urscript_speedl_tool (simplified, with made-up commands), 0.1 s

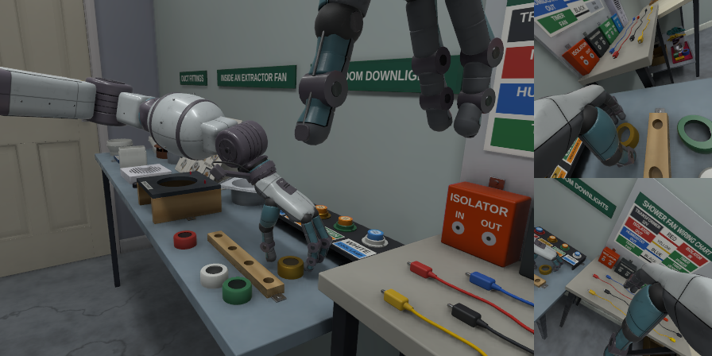R 93 23 276, 0 100 0, 86 0 50, 119, tips 21 -14 152, 30 130 154, 6 130 155. L 51 342 674, 2 100 0, -91 2 41, 63, tips 22 -15 154, 30 -99 155, 6 -99 154. Base. Camera 379, 0 25 97, 100 -1 0

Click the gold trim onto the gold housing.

right: speedl(in_tool([0.000, 0.000, 0.000, 0.00, 0.00, 0.00]), a=5)
right: rq_move(0)
right: set_thumb([0.000, 0.000, 0.000])
right: set_index([0.000, 0.000, 0.000])
right: set_middle([0.000, 0.000, 0.000])
left: speedl(in_tool([-0.003, -0.003, 0.029, 0.00, 0.00, 0.00]), a=5)
left: rq_move(136)
left: set_thumb([0.001, -0.024, 0.000])
left: set_index([0.000, 0.013, 0.000])
left: set_middle([0.000, 0.013, 0.000])
set_base([0.000, 0.000, 0.00])
